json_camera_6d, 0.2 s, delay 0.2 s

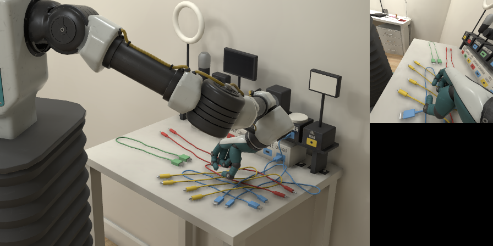R 92 138 1568, -38 90 20, -47 -37 80, 14, tips 17 26 106, 17 68 108, 6 43 74, -10 40 66, -21 39 60. Base. Camera 809, 1 -91 -41
{"arm": {"position": [0.092, 0.138, 1.568], "rotation": [-0.796, -0.210, -0.567, -0.470, -0.374, 0.799], "gripper": 0.014, "thumb": [0.017, 0.026, 0.106], "index": [0.017, 0.068, 0.108], "middle": [0.006, 0.043, 0.074], "ring": [-0.010, 0.040, 0.066], "little": [-0.021, 0.039, 0.060]}, "base": [0.000, 0.000, 0.000]}

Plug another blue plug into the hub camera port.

{"arm": {"position": [0.096, 0.157, 1.548], "rotation": [-0.664, -0.122, -0.738, -0.682, -0.306, 0.664], "gripper": 0.014, "thumb": [0.017, 0.026, 0.106], "index": [0.017, 0.067, 0.108], "middle": [0.006, 0.043, 0.074], "ring": [-0.010, 0.040, 0.066], "little": [-0.021, 0.039, 0.060]}, "base": [0.000, 0.000, 0.000]}
